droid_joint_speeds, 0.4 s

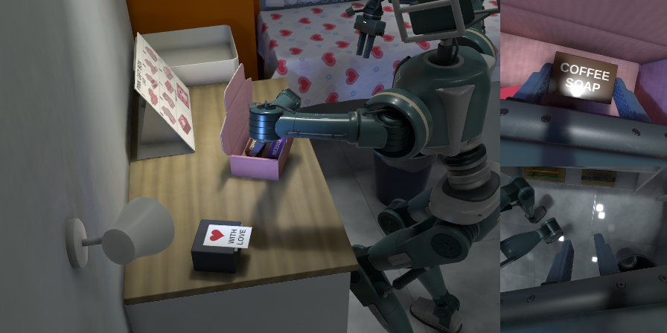R joints 120 69 -111 106 -63 83 -31, 424 -291 181, 2 33 -94, 91 -40 -11, 30. L joints 95 37 -113 107 -125 74 104, 529 185 29, 49 20 -85, 40 -92 2, 81. Torso joints 276. Base. Camera -471 1342 1102, 53 -59 -60, -77 -63 -7

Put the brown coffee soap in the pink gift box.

[0.00, 0.00, 0.00, 0.00, 0.00, 0.00, 0.00, 0.73, -0.06, -0.02, -0.02, -0.03, -0.05, -0.03, 0.02, 0.13, 0.000, 0.000, 0.000, 0.000]
